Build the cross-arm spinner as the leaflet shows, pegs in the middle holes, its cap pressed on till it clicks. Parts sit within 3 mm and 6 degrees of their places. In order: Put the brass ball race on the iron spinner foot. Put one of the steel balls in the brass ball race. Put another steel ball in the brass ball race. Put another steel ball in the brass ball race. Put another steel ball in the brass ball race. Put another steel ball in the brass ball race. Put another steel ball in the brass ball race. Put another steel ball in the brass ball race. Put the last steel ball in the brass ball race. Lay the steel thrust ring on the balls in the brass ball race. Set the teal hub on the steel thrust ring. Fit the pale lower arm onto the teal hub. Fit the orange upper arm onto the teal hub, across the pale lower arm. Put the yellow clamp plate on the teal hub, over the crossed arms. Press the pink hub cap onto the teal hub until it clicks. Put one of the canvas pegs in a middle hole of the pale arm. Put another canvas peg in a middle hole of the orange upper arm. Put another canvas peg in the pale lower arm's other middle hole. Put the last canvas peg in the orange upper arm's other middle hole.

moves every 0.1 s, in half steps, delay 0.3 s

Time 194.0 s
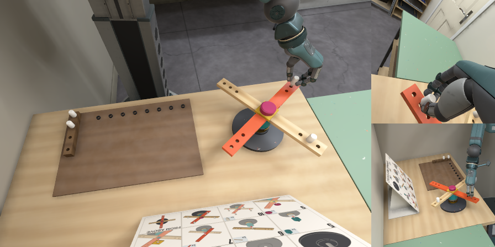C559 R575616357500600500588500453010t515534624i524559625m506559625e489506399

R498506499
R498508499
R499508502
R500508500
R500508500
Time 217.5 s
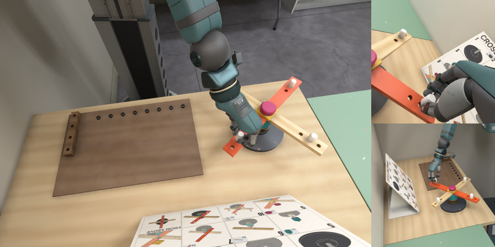C559 R526616310501600500563499422010t515534624i524558626m506558625e467497375

R500506500
R500506500
R500508500
R498510499
R497510501t501512496i498492497m500495498
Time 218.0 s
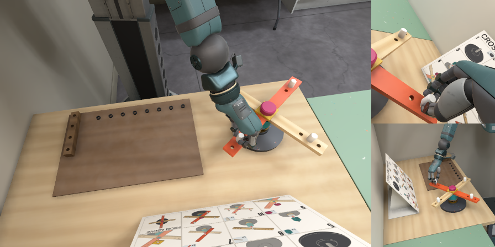C559 R526617310502600499562498422010t515534624i524558626m506558625e467499375

R500508500
R500504500
R500502500
hold
hold
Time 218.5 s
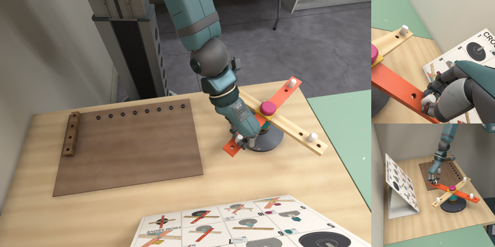C559 R526620310502600500562498422010t515533624i524558626m506558625e468501375

Rt501509497i499495498m500496498
Rt500503499i500498499m500499499
Rt500499500i500501500m500501500
Rt500497500i500503500m500503500
Rt500495500i500505500m500505500
Rt501491500i500511500m500510500
Rt501495500i500509500m500507500
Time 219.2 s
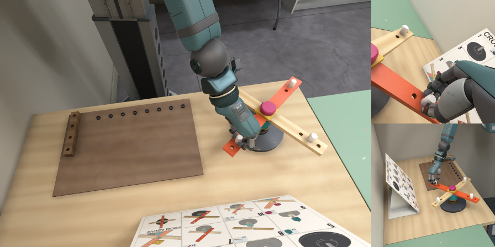C559 R526620310502600499562498422012t514532624i524558625m506559625e468501375

Ri500505500
R500496500
R499476502
R500454504t500494500i500506500m500506500
R499440518502498501500t500484500i500516500m500516500
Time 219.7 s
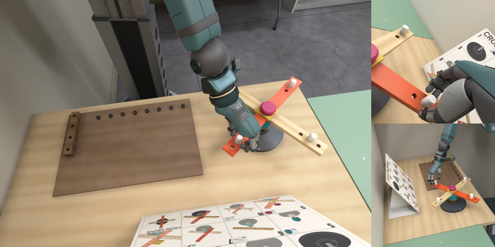C559 R526620310502600499562498422029t515525624i524569625m506568625e468501375

R498436534502496501500
R498432550501494503500
R497428559501492503500t500496500
R496430561501490503500
R497438559501492503500
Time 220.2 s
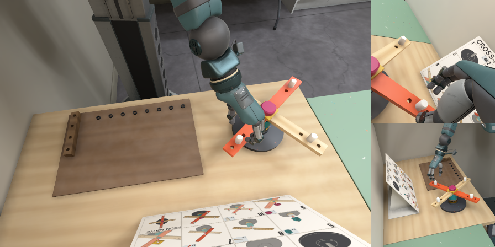C559 R526609313502600500563499422053t515513624i524581626m506581625e466491378

R499460553501492503500
R500480547502494501500
R500494528502496501500
hold
hold
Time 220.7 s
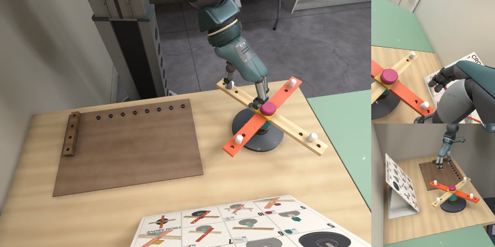C559 R525593328501600500569499427060t515509624i524584625m506584625e462474388

R502500501500500500500
hold
hold
hold
hold
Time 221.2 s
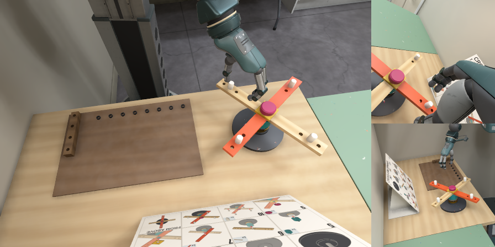C559 R525592332500600500570500429060t515509624i524584625m506584625e462472390

hold
hold
hold
hold
hold
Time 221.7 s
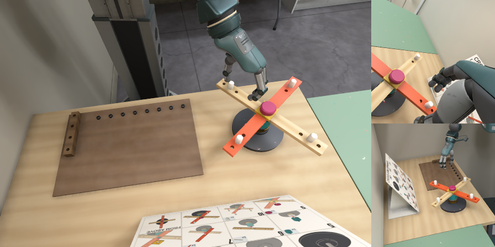C559 R525592332500600500570500429060t515509624i524584625m506584625e462472390

hold
hold
hold
hold
hold
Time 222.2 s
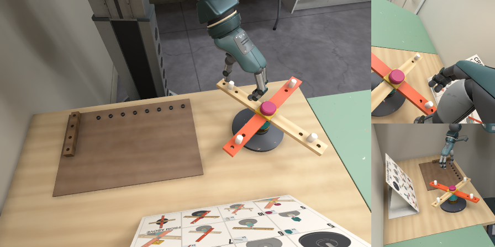C559 R525592332500600500570500429060t515509624i524584625m506584625e462472390

done
